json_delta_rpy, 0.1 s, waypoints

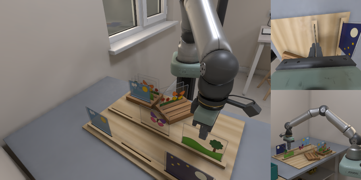R 663 49 107, 0 0 -100, 93 -36 0, 2. Base. Camera 1019 -27 493, -79 -29 -54, -29 95 -9

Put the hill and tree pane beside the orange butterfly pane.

{"arm": {"position": {"x": -3.2, "y": -0.9, "z": 58.8}, "grip": 0.00}}
